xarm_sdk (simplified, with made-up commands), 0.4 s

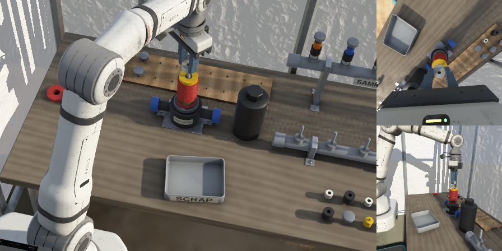R 539 -178 218, -1 -1 -100, 67 75 -1, 29. Camera -530 -320 1354, 61 7 -79, 19 -98 6
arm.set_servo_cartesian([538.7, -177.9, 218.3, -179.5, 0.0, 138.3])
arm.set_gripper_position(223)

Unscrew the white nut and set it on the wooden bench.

arm.set_servo_cartesian([476.4, -127.0, 226.6, -179.5, -0.1, 138.3])
arm.set_gripper_position(0)
